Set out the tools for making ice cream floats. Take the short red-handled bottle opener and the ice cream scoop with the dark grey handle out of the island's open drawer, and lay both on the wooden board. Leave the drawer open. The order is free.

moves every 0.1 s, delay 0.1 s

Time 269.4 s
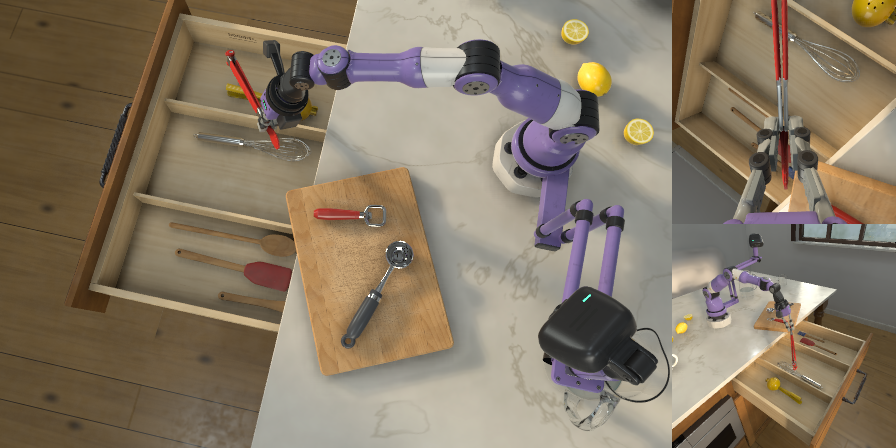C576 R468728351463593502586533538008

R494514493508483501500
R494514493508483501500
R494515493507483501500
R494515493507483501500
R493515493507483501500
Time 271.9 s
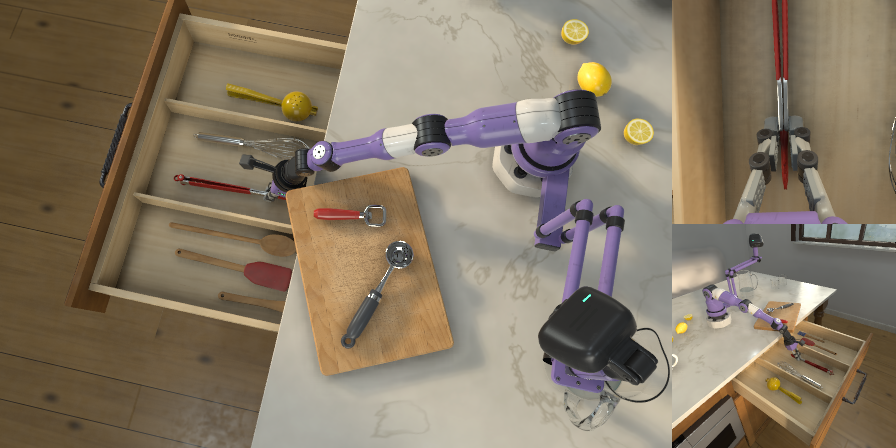C576 R462789337456590498516510598008

R499500500500500500540
R499500500500500500540
R500500500500500500540
R500500500500500500540
R500500500500500500540
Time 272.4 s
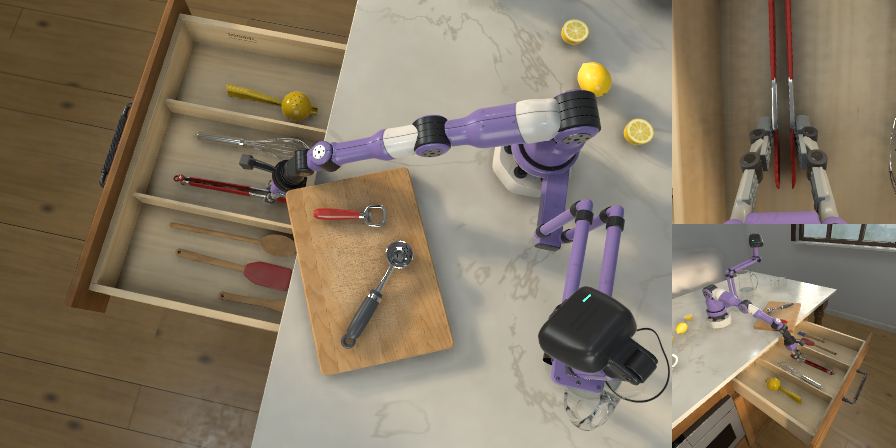C576 R462789337456590498516510598031

R500500500500500500539
R500500500
hold
hold
hold
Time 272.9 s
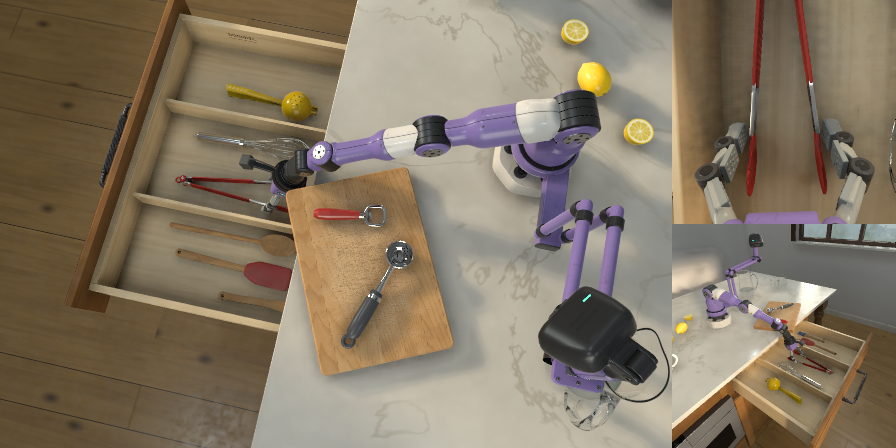C576 R462789337456590498516510598078

hold
R500496500
R499490501
R498480501
R497471501
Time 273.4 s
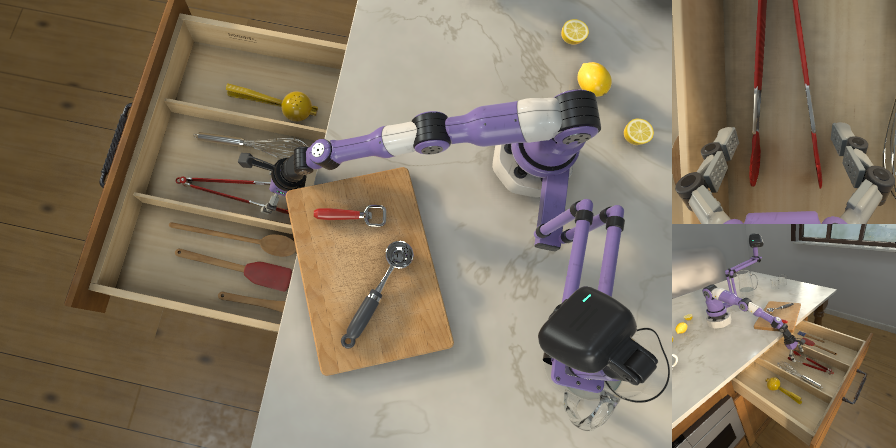C576 R461786337456590498516510598082

R497462502
R497455503
R498451504
R500451505
R501451506
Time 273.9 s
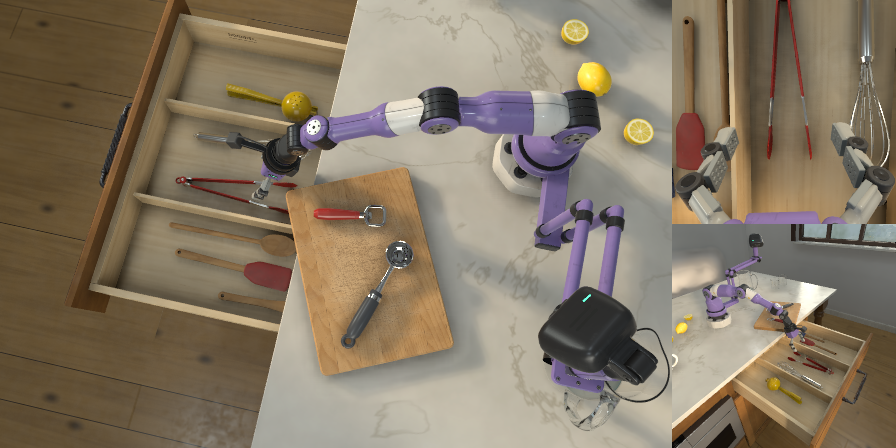C576 R460762339456590498516510598082

R501452506
R501456505
R501463504
R500472503
R500481502
